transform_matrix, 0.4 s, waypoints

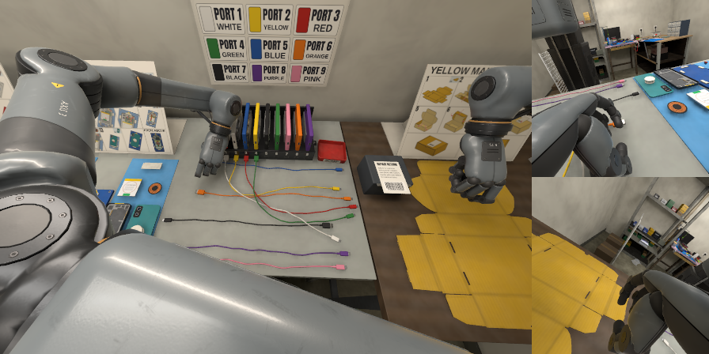R 483 -347 165, 3 -8 -100, -98 -21 -1, 13, tips 17 26 108, 26 67 109, 6 44 75, -13 40 67. L 403 339 44, -20 41 -89, 93 36 -4, 12, tips 17 -27 108, 26 -67 109, 6 -44 75, -13 -40 67. Base. Head 18 58. Camera 116 21 581, 51 17 -84, 31 -95 0
right matrix: 0.205 -0.978 0.029 0.483 -0.975 -0.207 -0.085 -0.347 0.089 -0.011 -0.996 0.165; gripper: 0.013; thumb: 0.017 0.026 0.108; index: 0.026 0.067 0.109; middle: 0.006 0.044 0.075; ring: -0.013 0.040 0.067
left matrix: -0.305 0.930 -0.203 0.403 0.835 0.364 0.414 0.339 0.459 -0.043 -0.888 0.044; gripper: 0.012; thumb: 0.017 -0.027 0.108; index: 0.026 -0.067 0.109; middle: 0.006 -0.044 0.075; ring: -0.013 -0.040 0.067
base: 0.000 0.000 0.000
head: 0.318 1.005

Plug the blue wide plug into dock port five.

right thumb: 0.017 0.026 0.107
left matrix: -0.311 0.945 -0.102 0.442 0.949 0.314 0.012 0.353 0.043 -0.093 -0.995 0.030; thumb: 0.017 -0.026 0.108; ring: -0.013 -0.040 0.066
head: 0.319 1.005
